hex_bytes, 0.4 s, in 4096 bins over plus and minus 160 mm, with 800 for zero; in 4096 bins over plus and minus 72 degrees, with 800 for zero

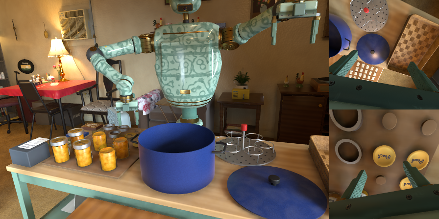R -214 407 1163, 0 100 -1, 100 0 0, 80. L 440 19 826, 0 100 0, 97 0 -23, 110. Base. Camera 1282, -1 28 96, 100 5 0

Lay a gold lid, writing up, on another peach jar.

8138278EB80380772A453800800800800800800000800800800
